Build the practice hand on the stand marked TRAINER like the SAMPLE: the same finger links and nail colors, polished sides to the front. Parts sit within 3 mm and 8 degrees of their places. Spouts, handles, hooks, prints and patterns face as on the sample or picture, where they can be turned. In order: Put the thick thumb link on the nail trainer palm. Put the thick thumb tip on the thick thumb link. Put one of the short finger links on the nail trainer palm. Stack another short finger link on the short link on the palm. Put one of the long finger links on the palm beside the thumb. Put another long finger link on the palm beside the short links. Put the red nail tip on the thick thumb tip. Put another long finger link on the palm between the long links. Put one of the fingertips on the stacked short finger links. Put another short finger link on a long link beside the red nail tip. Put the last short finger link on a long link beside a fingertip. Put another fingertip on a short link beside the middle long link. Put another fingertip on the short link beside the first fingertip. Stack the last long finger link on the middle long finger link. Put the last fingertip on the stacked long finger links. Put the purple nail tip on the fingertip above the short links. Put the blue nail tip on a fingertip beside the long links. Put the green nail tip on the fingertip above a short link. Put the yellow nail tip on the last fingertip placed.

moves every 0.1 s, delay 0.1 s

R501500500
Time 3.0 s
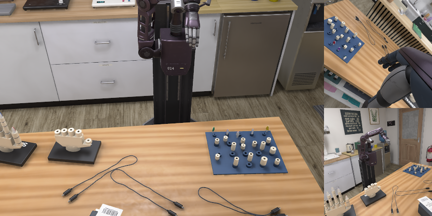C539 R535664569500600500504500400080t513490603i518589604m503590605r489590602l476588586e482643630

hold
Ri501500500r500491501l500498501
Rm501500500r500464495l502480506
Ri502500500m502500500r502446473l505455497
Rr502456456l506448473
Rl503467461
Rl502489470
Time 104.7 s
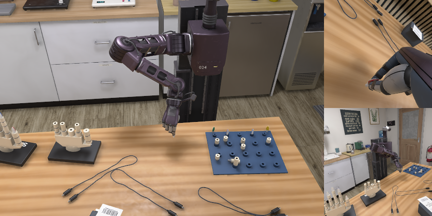C539 R512735495500600500477500403000t512534605i514546606m505537556r492534550l482534546e460659537

Re495504505
R500499500
hold
hold
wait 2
R501496501e499497501
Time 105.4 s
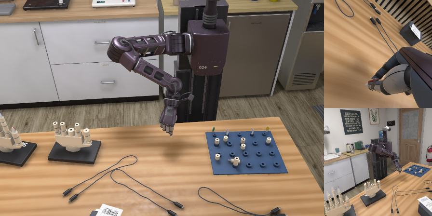C539 R510734495500600500477500403000t512534605i514546606m505537556r492534550l482534546e457661540

R501490501e499491501
R501482501e499483501
R501475500e499477501
R501469500e498473502
R501469500e499472502
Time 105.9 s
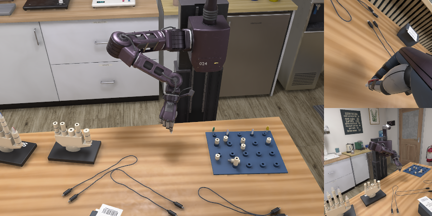C539 R510727495500600500477500403000t512534605i514546606m505537556r492534550l482534546e457656540

R501472501e499474502
R501476501e499477501
R501477501e499478501
R501478501e499478500
R501476501e499476501
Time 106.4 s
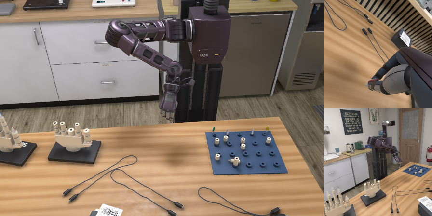C539 R509715495500600500477500403000t512534605i514546606m505537556r492534550l482534546e457643541

R501476500e499476500
R501475500e500476501
R501478501e499478500
R501478501e500478500
R501481501e500479499
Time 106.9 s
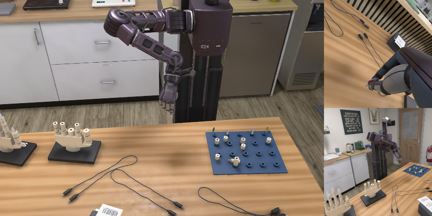C539 R510704495500600500477500403000t512534605i514546606m505537556r492534550l482534546e457632541

R501486500e500484498
hold
hold
R501500501
hold
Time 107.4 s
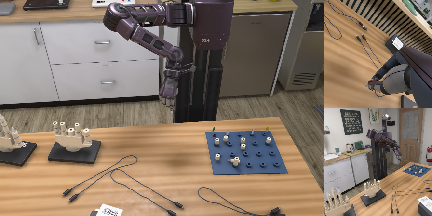C539 R509700495500600500477500403000t512534605i514546606m505537556r492534550l482534546e457626540

hold
hold
B500494500
B500483500
B499472499
B499470499
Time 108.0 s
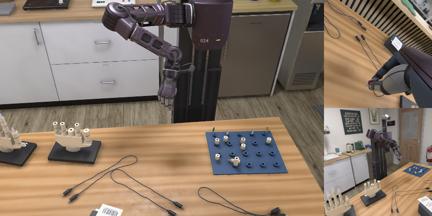C539 R507699495499600499477499403000t512534605i514546606m505537556r492534550l482534546e455626540

B500478499
hold
hold
hold
hold
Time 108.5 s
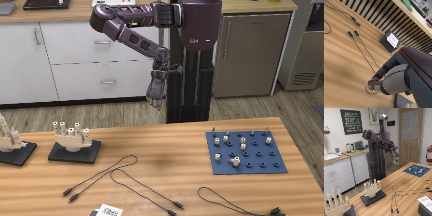C539 R498700494500600500477499403000t512534605i514546606m505537556r492534550l482534546e446626538

hold
hold
R500500500
hold
hold
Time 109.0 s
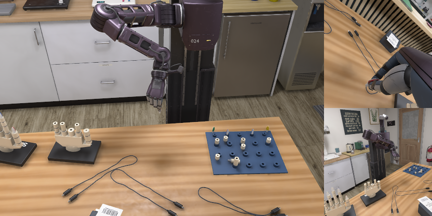C539 R498700494500600500477500403000t512534605i514546606m505537556r492534550l482534546e446626539

hold
Rt502508497r499501499l500501499
hold
R494500499e491507508
R485500497e482515517
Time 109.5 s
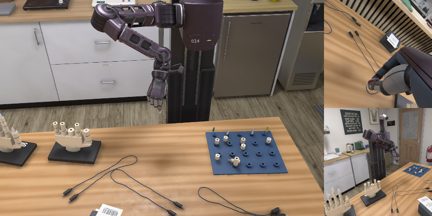C539 R498700494500600500477500403000t513534605i514546606m505537556r491535550l482535545e446626539

R470502494e474525528
R458502490500499500500e469531538
R449504485e471533541
R445505482500499500500e478530537
R444505482
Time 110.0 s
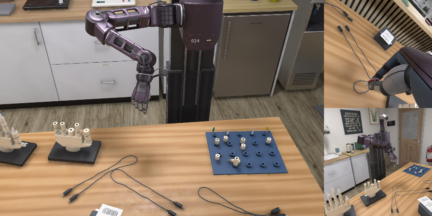C539 R481701489500600500478500402000t513534605i514546606m505537556r491535549l482535545e435637551

R443505485
R442505490
R440505494
R440504497
R441503498
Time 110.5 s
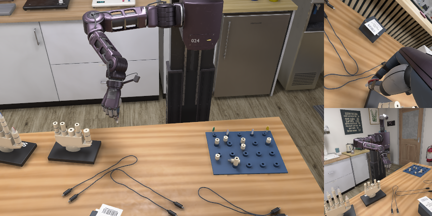C539 R453704484501600500478500402000t513534605i514546606m505537556r491535549l482535545e429644565

R444503499
R448504500
R457504501
R465504501
R477505501
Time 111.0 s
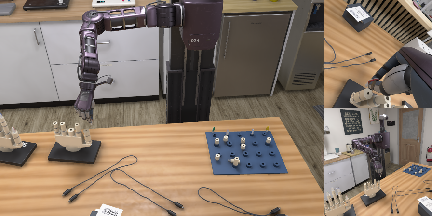C539 R429706483501600500478500402000t513534605i514546606m505537556r491535549l482535545e428646571

R487507500
R496506500
hold
hold
hold
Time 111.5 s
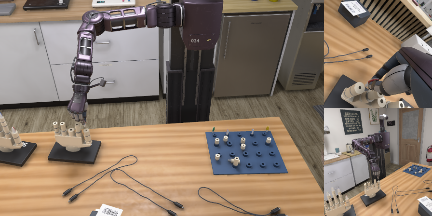C539 R423708483500600500478500402000t513534605i514546606m505537556r491535549l482535545e428646571

hold
hold
R503499500500499500500
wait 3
R502503501498500501500
R502506501497499502500
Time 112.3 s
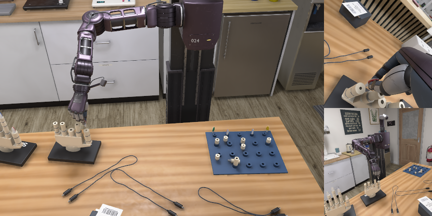C539 R424708483500600500479500402000t513534605i514546606m505537556r491535549l482535545e428646571

R502509502496499502500
R502509502496499502500
R502509503497499502500
R502508502498499501500
R501506501
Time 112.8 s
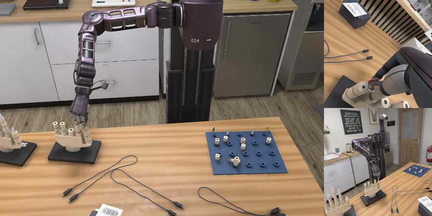C539 R424712484497600494480494402000t513534605i514546606m505537556r491535549l482535545e428647573

R501505500
R501504500
R501503500
hold
hold
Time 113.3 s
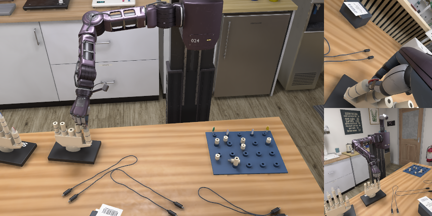C539 R424714484497600494481493402000t513534605i514546606m505537556r491535549l482535545e428647572

hold
hold
hold
R501501500
hold
hold
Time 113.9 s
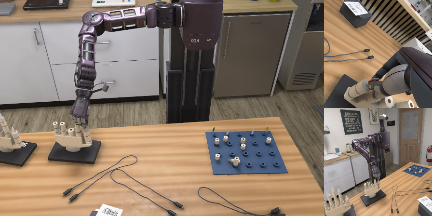C539 R424714484497600494481493402000t513534605i514546606m505537556r491535549l482535545e428647572

hold
R501503501500500501500
R502506501499500501500
R502507501
R502507501
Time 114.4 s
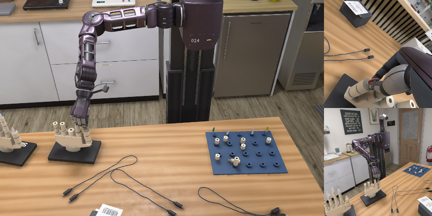C539 R424716484497600493481492402000t513534605i514546606m505537556r491535549l482535545e428647572

R501505500500499501500
Rt500507498
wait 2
R501502500t501504499i501496499
R501501500t501500500i500501500
Rt501498500i500502500
R501499500t500496500i499504500
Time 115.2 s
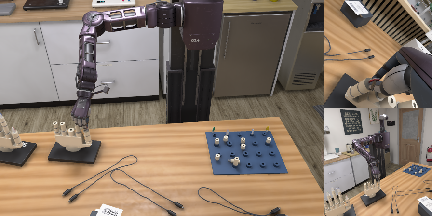C539 R424716484496600492482492402000t512534605i514547606m505537556r491535549l482535545e428648571

R501495500t500489499i499510499m500500502r500500501l500500501
R501488501t500481499i499517499m500501503l500498502
R502483501t500485499i500513499m500501503r500500502l500499503
R501481501t500492500m500500502l500500501
R501484500m500499504r500500502l501500501
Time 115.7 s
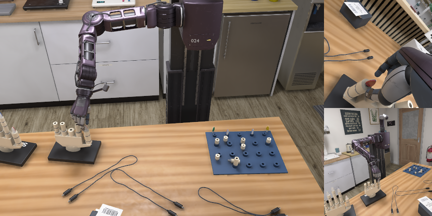C539 R424713484496600493482492402019t513518604i513562605m505538558r491535551l482533547e428647573

R501489500l500500501
R502494500r500500502
Rl500500501
Rl501500501
Rr500500501
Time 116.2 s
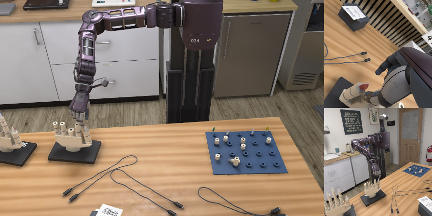C539 R424709484496600493482492402022t513516604i513563605m505537562r491535554l482533549e427647575

hold
Rt500499500i500501501m500500501l500500501
Rt500494501i501508502m499501510
Rt500484501i503515502m499508527r500499501
Rt500478499i504521499m499532539
Rt500480498i506517498m500550532
Rm501539516
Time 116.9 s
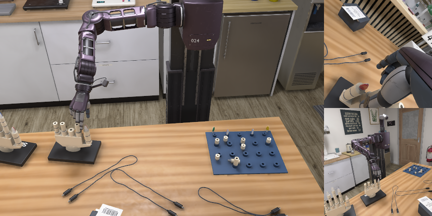C539 R424709484496600493482492402057t512498605i516582606m504553598r491534555l482533550e427647574

Ri503504499m501524502
Ri501503499m501510499
hold
hold
R510500499t500511501i500488501m500488500
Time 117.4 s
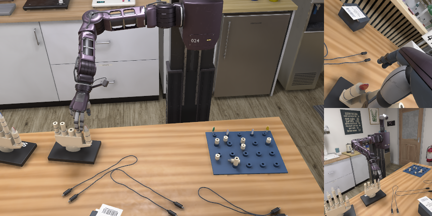C539 R424709484496600493482492402080t512490603i520589604m505589605r491534555l482533550e427647574

R520501498i500488501
R535502495500499500500t500514501i500488500m500488500
R546503494501498499500t500511500i500490500m500488500
R555504492501497499500t500511500i500489500m500488500
R560504492t500503500i500497500m500495500
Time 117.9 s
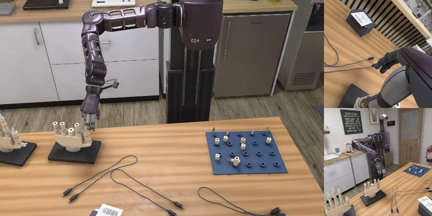C539 R437710482497600493483493402053t513506605i520572606m505572605r491534555l482533550e428647572

R562504492500498500500t500506500i500498500m500499500r500500499l501500499
R563504492501498500500t500503500i500496500m500496500r500499500l501499500
R562504491501497500500e513496462
R562504491501497499500t500499500i500500499m500499500r500500501e516496460
R562505492501497499500t500506499i500498499m500498499r500500499l500500499e520496459
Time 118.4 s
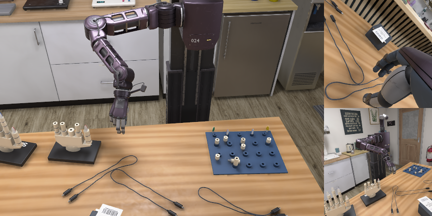C539 R465712478497600494487494401039t513512605i520565606m505564605r492533555l482533550e432646558

R562506493t500503500i500499500m500499500r500500501l500501500e524499458
R562505493501498500500t500504499i500497500m500497499r500500499
R562505493501497500500t500499500i500501500m500501500r500500501l500500501
R563506493501497499500t500499500i500499500m500501500
R563506493501497499500e539504460
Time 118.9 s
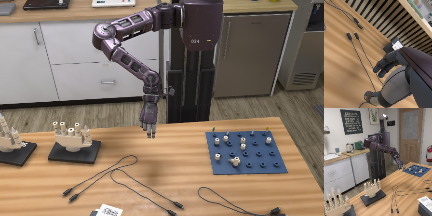C539 R494714474498600496491495401035t513516604i520564605m505563605r492534555l482533550e444646538

R563506493501497499500i500499500e541504463
R561506494501497500500e543504466
R558506495501497500500e543508471
R554505495500497499500e540507476
R546504496500497499500e536505481
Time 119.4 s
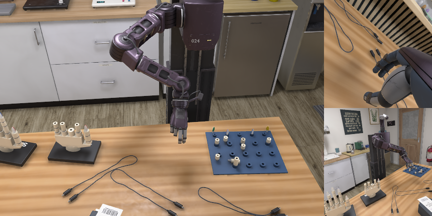C539 R522717471499600498495498400036t513515604i520563605m505564605r492533556l482533550e463648521

R538503496
R529502497500499500500
R521501499
R511500500
R504500501
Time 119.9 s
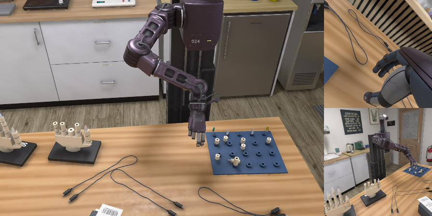C539 R537719469499600498497498400036t513515604i520563605m505564605r492533556l482533550e477650514

R501500501
hold
hold
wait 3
R500499502
hold
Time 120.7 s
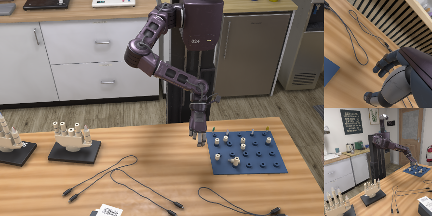C539 R537719469499600498498498400036t513515604i520563605m505564605r492533556l482533550e477650514

hold
R501499501
hold
R506501500500499500500
R513504499
R524508498501498500500
R536513496501498500500
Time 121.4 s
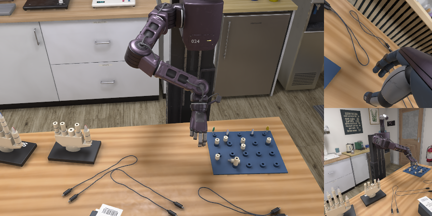C539 R538720469500600498498498400036t513515604i520563605m505564605r492533556l482533550e479651514

R546518495501497500500e544513491
R552521494501497500500
R553521494
R551520495500498499500
R544518497
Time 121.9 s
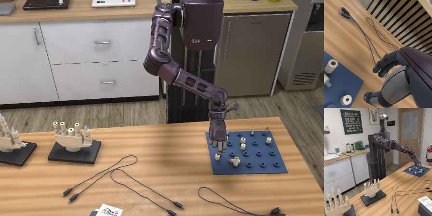C539 R558728466499600500502500400036t513515604i520563605m505564605r492534556l482533550e498658511

R536516498
R526513498
R517512499e523508504
R508509500500500500500
hold
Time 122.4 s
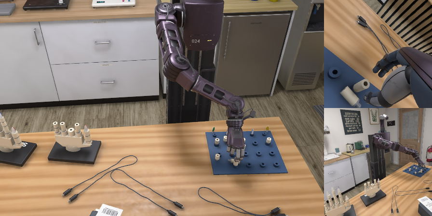C539 R574735465500600500503500400036t513515604i520563605m505564605r492533556l482533550e515665513

R501501501
hold
hold
R500506501t500506500i500495500m500495500
R500512501t500512500i500489500m500489500
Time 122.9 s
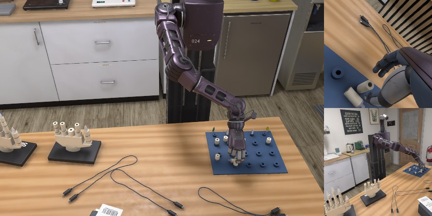C539 R575737465500600500503500400036t513515604i520563605m505564605r492533556l482533550e516665513

R500516501i500489500m500489500
R501513501t500508500i500492500m500492500
R501508501t500504499i500499500m500498500r500500499l500500499
Rt501509497i499496499m500496498r500500498l500500498
Rt502515495i499494498m500494497r500500497l501500498
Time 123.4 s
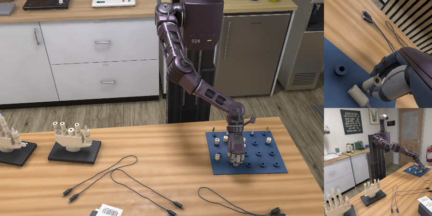C539 R575742465500600500503500400013t512526604i520552605m505552605r492533555l482533550e518669514

Rl501500498
Ri499492498m500494498r500500498l501501498
R500499501r500500498
R500493501r500500498l500500498
R499486501r500500498l500500498
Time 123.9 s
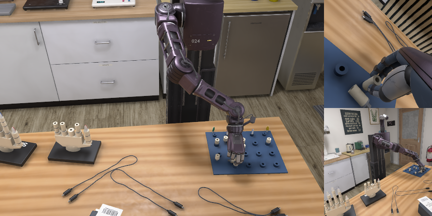C539 R575742465500600500503500400010t513528604i520552605m506551604r492533552l483534547e518669514

R492481501t501510497i499493497m499496498r500500498
R481481502t501508498i499494498m499497499r500500498l500500498
R466481503r500501498e462482492
R454479505m500497499l500501498e451479493
R446478505t501509497r500501499e443477497
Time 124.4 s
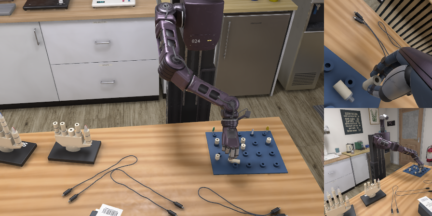C539 R566734465500600500503500400011t512528604i520552605m505551605r492534549l482533544e509664512

R443476506t502511496m500496498r500501499e442478501
R442476506t502513496i498492498m500495498l500501499e442478506
R441476506i498492497e442478511
R441477506t501513496i498490497m500494498r499501499e443479516
R440477505e445480520
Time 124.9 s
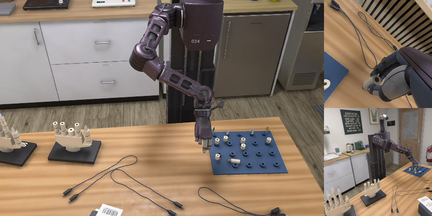C539 R539724467500600500503500400010t513529604i519552605m505551604r492535548l482535543e482654513

R441478506e448482524
R441478506e451483527
R441479506t501509497i499493497m500497498r500501500e453485531
R440479506
R440480506
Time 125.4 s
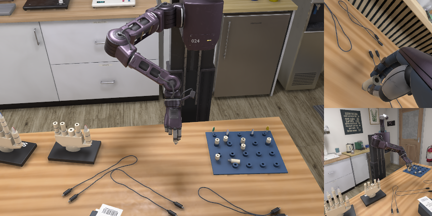C539 R511714470500600500503500400010t512528604i519551605m505550604r491536547l482535542e458645524

R440482506t501510497m500497499
R440484506t501511497
R439484506t501510497i500494498
R439485507
R439487508t501511497i499493498m500496499
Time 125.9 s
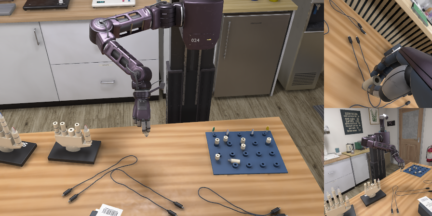C539 R482706472500600500503500400010t512528604i520551605m505551605r491536547l482535542e440642543

R439488509t502513496i498492498m500495498
R438489510t502515495i498491497m500494497
R438489510t502514495
R439490511501500501500
R439490512
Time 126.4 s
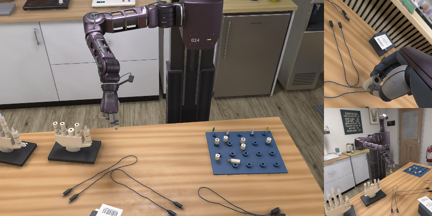C539 R453700476500600500503500400010t512528604i520551605m505551604r491536547l482535542e431643560

R439491513
R438492513
R439495513
R442500512
R447506511
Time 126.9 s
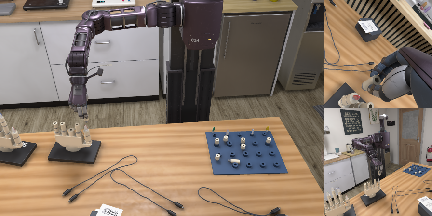C539 R424697482500600501503501400010t512528604i520551605m505551604r491536547l482535542e428645570

R458514509
R471520507
R486521504
R495518502
R500510501499500500500t501509497i499493498m500497499
